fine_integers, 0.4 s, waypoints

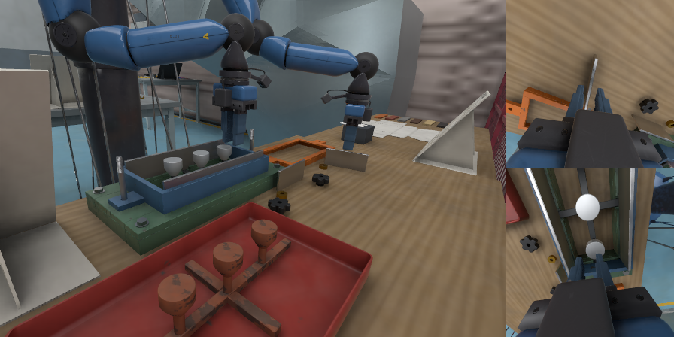R 375 13 121, 0 -1 -100, -100 9 0, 24. L 562 347 76, 0 0 -100, 18 -98 0, 24. Base. Camera 754 -464 279, -52 78 -36, 82 57 5
37466,1298,12070,21185,-23097,39,2380,56247,34678,7647,-31288,-2773,-6,2380,0,0,0

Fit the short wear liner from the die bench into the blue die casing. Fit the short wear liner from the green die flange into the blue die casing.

45760,8797,11021,21226,-23137,39,2380,56217,34655,7679,-31292,-2772,-9,2380,6,-6,-1
